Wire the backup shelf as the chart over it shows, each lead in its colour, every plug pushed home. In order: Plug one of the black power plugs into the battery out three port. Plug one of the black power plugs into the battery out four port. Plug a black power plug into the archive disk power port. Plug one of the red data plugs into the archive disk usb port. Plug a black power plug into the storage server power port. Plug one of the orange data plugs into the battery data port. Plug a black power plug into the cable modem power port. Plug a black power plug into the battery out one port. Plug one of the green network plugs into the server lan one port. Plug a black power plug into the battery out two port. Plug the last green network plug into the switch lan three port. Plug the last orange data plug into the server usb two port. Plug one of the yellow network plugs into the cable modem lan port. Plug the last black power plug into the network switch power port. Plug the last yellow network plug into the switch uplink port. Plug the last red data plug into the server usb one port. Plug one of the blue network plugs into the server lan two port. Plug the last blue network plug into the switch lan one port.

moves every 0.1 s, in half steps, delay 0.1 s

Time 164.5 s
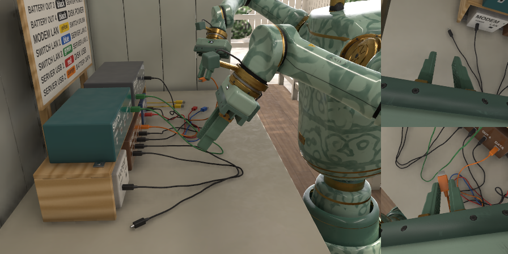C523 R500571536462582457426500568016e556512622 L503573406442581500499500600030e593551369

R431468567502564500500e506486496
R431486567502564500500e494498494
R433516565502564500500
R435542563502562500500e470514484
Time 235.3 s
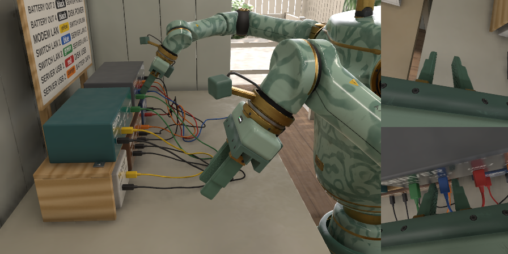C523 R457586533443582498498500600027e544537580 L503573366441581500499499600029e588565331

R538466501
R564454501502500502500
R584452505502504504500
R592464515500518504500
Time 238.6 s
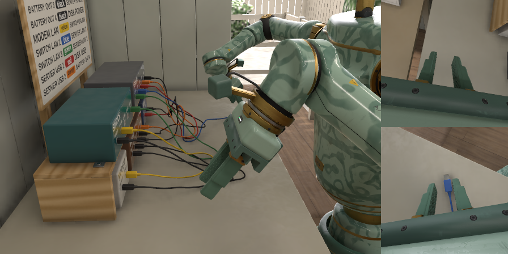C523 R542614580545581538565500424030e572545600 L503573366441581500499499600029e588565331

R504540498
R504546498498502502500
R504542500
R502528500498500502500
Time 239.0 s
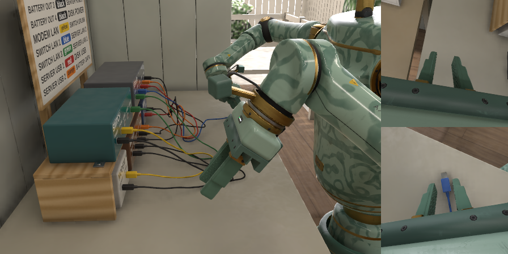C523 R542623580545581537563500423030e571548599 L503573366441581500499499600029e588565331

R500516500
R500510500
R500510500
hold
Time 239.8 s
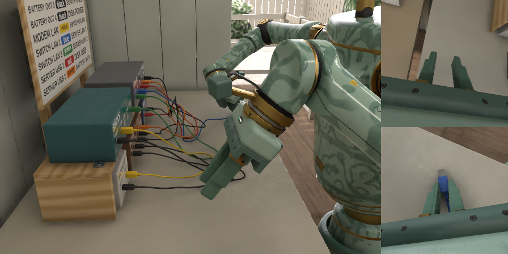C523 R543625579545582536563499423015e570549599 L503573366441581500499499600029e588565331

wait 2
R500478502
R498450498500498502500
R490432476500486500500
R477432454502470498500
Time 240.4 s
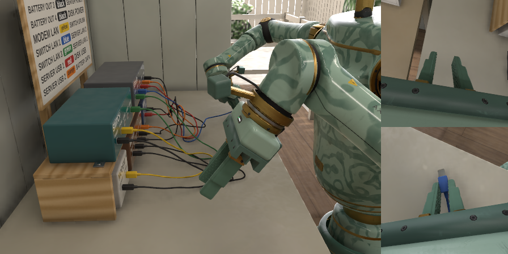C523 R541615576541582539569500427015e571546599 L504573366441581500499500600029e588565331

R461446431502454498500
R453462419500446500500
R451470413500442500500
R449472411500442500500
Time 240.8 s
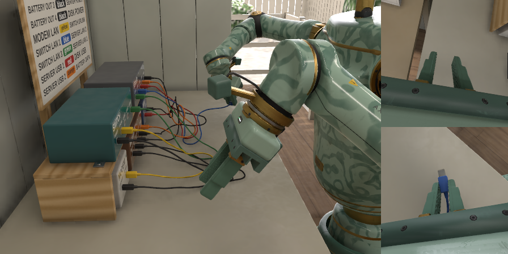C523 R532608562526582551589500454015e556540591 L503573366441581500499500600029e588565331

R447472409500442500500
R447472409498442500500
R449472409498442500500
R449472409498444500500
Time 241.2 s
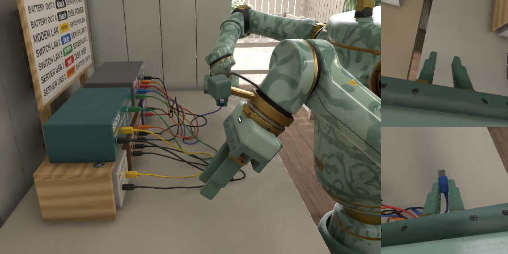C523 R521602543503582558600500495015e541533576 L503573366441581500499500600029e588565331

R447472407498444500500
R447472405500442500500
R449474405500442502500e469482434
R447472405498442502500
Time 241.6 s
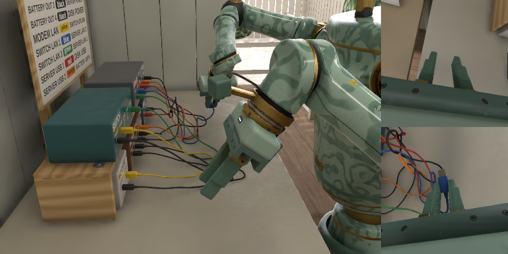C523 R510596522480582554593499536015e533527560 L503573366441581500499500600029e588565331

R447472405498442500500
R449472403498442500500
R449472401498442502500
R449472403498442502500
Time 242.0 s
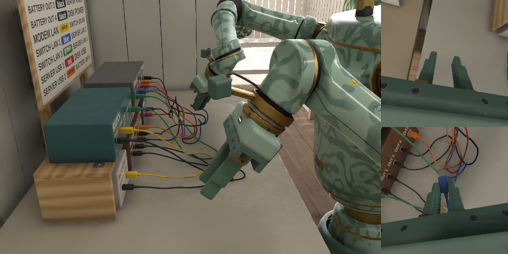C523 R499590502460582540570499571015e529523548 L503573366441581500499500600029e588565331

R449472403500440502500e491498460
R449470401498440500500e490506466
R451472399498442500500
R451472401498442502500
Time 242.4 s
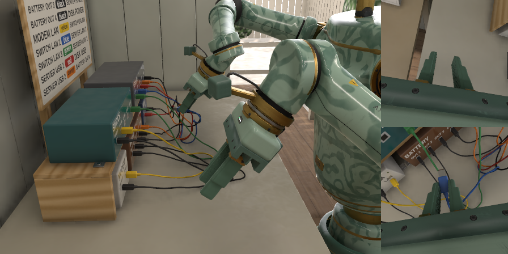C523 R488585481447582520534499594015e527523540 L503573366441581500499500600029e588565331

R449478409498446502500
R445486421498454500500
R441502445498468500500
R440516469498482502500
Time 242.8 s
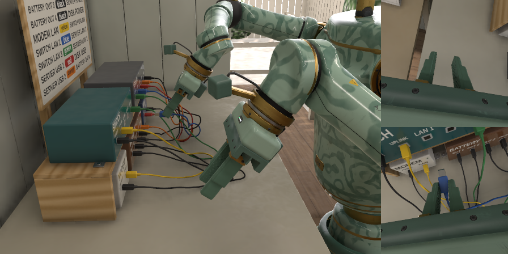C523 R477582464444583502502499600015e526526533 L503573366441581500499500600029e588565331

R446522489498492502500
R456522499
R474514502
hold
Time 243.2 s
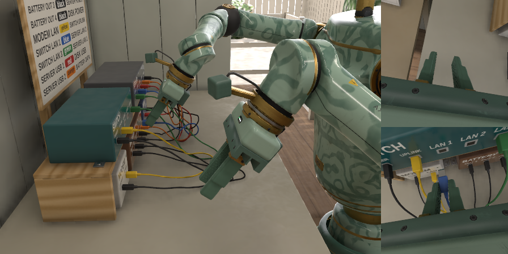C523 R468587462443582499498500600015e524531530 L503573366441581500499500600029e588565331

hold
hold
R488498510
R478496514
R476496512
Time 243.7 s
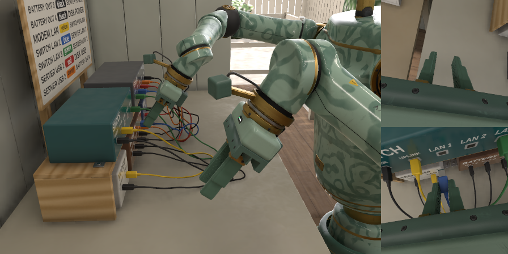C523 R466586464443582499498500600015e524531531 L503573366441581500499499600029e588565331

R480496506
R482498502
R484498500
R484498500
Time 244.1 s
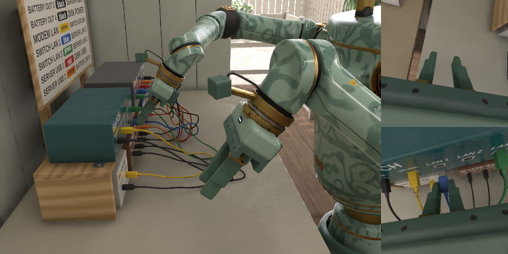C523 R462586465443582499499500600015e524532530 L503573366441581500499499600029e588565331

R486498500
R492500502
R494498502
hold
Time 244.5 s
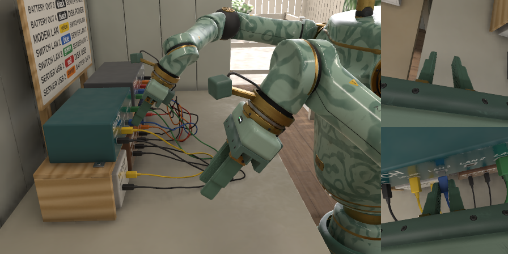C523 R460586465443582499498500600015e524533529 L503573366441581500499499600029e588565331

hold
R486498502
R478498504
R478500504
R480500504
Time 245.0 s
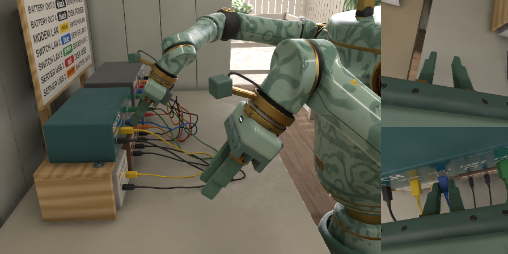C523 R458586465444583499498500600015e524533528 L504573366441581500499499600029e588565331

R482500502
hold
hold
hold
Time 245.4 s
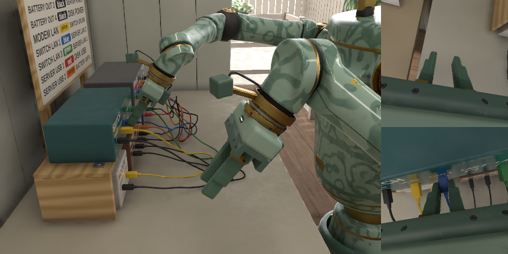C523 R457586465444583499498500600015e524533527 L504573366441581500499499600029e588565331

R494498504e498510506
R500498504500500504512e500506512
R502498504
hold
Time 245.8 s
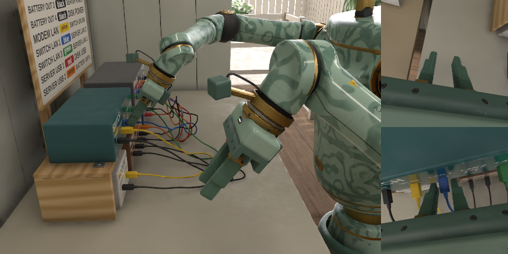C523 R457586465443582499498500600027e523534529 L503573366441581500499499600029e588565331

hold
R504498500
R518484500
R538466503
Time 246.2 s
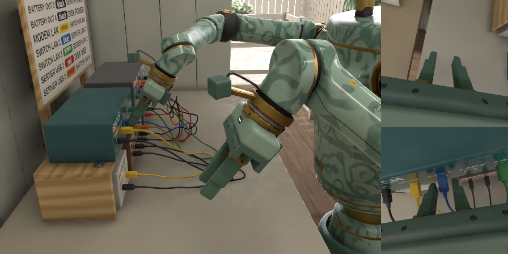C523 R460584465443582499498500600027e524533529 L503573366441581500499499600029e588565331

R564452503500500502500
R584452507500502502500
R588456525500504502500
R579466547500506502500
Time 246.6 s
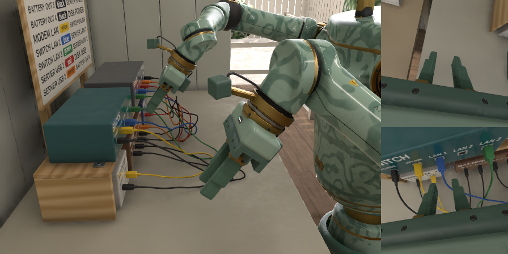C523 R474576467441581499499500600027e527523537 L503573366441581500499499600029e588565331

R557480577500510500500
R537492599502512498500
R526498608502514498500
R522498608500514498500e535502591
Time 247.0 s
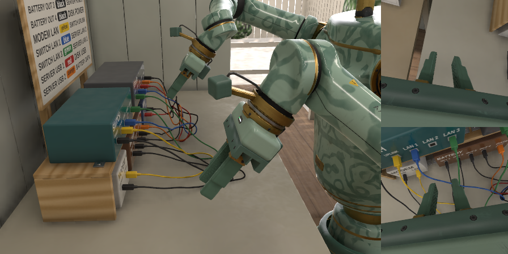C523 R483573485441581504507500600027e532519553 L503573366441581500499499600029e588565331

R522498608500514500500e539508587
R522500610502514500500
R522500610502516498500
R522498608500516498503
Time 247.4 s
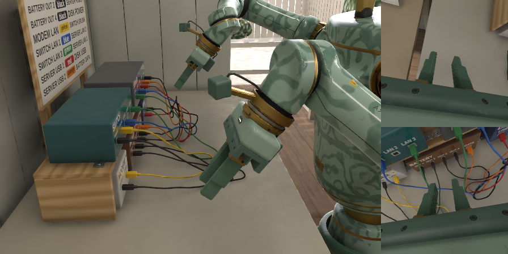C523 R488573508442581509517500599027e542521571 L503573366441581500499499600029e588565331

R524498608500514500500
R524500610502514500500
R522500610502514500500
R522500608502514500500
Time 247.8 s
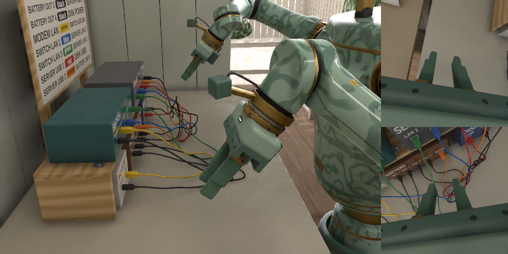C523 R493573533443581515527501596030e556525587 L503573366441581500499499600029e588565331

R522500608500516500500
R522498610500516498500
R522498608502514498500
R523498604502514500500
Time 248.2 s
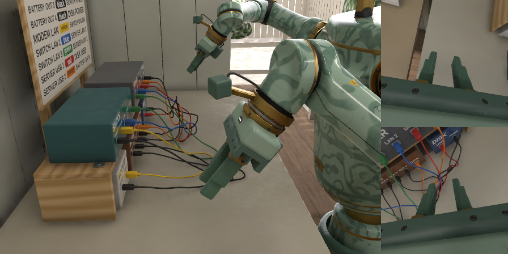C523 R498573553445581520535501594030e573532598 L503573366441581500499499600029e588565331

R519500584502512500500
R513500560500508500500
R506500532
R502498512502502500500
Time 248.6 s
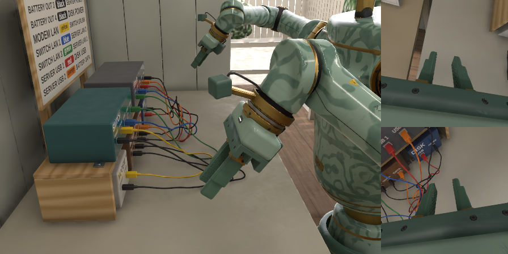C523 R501573566446581523540501592030e582538603 L503573366441581500499499600029e588565331

hold
hold
hold
hold
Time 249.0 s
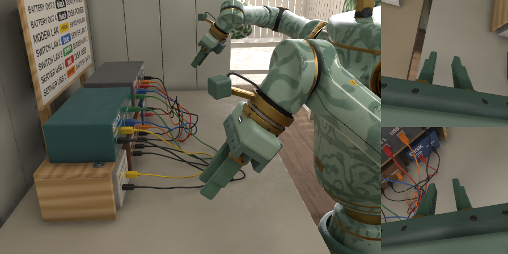C523 R500573566446581524541500591030e582538602 L503573366441581500499499600029e588565331

hold
hold
hold
hold
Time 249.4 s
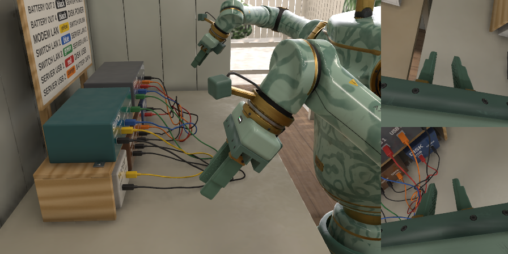C523 R500573566446581524541500591030e582538602 L503573366441581500499499600029e588565331

hold
hold
hold
hold
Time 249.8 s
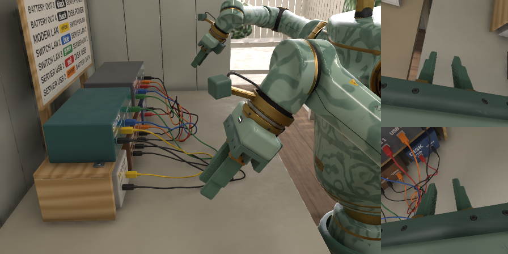C523 R500573566446581524541500591030e582538602 L503573366441581500499499600029e588565331

done
